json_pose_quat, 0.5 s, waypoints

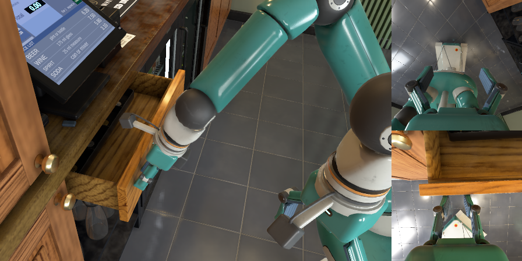R 504 -428 64, 29 -29 -91, -70 -71 0, 33. L 431 -71 245, 0 0 -100, 0 -100 0, 96. Camera 715 33 650, -44 -61 -66, -85 52 9
{"right": {"position": [0.504, -0.428, 0.064], "rotation": [0.081, 0.905, -0.371, 0.193], "gripper": 0.033}, "left": {"position": [0.431, -0.071, 0.245], "rotation": [0.002, 1.000, 0.000, 0.001], "gripper": 0.096}}

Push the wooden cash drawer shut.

{"right": {"position": [0.577, -0.499, 0.057], "rotation": [0.110, 0.884, -0.363, 0.274], "gripper": 0.031}, "left": {"position": [0.432, -0.073, 0.244], "rotation": [0.001, 1.000, 0.000, 0.000]}}
